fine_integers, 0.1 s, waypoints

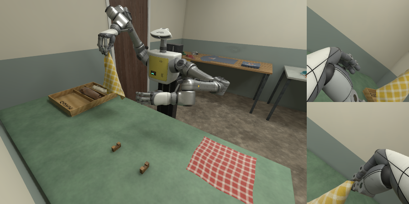R 684 20 1253, 31 3 -95, 94 9 31, 0, tips 18 47 134, 26 57 137, 5 50 134, -12 52 131. L 675 303 1076, -5 -98 -17, -99 8 -14, 74, tips 11 -6 134, 25 -96 136, 7 -96 135, -12 -97 131. Base. Camera 1189 745 1410, -70 -51 -50, -61 80 3
68449,2045,125270,19505,21570,3505,0,1800,4745,13434,2573,5735,13668,485,5026,13391,-1152,5156,13135,67538,30307,107640,12069,-14719,11823,7371,1127,-614,13428,2504,-9601,13555,670,-9608,13527,-1161,-9679,13148,0,0,0

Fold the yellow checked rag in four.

68457,2052,125267,19572,21587,3561,0,2120,7827,11863,2015,3453,12612,539,4319,12984,-1152,5151,13136,67580,30204,107550,12081,-14756,11771,7337,1175,-655,13429,2434,-9559,13553,669,-9598,13528,-1157,-9667,13147,-4,31,-2
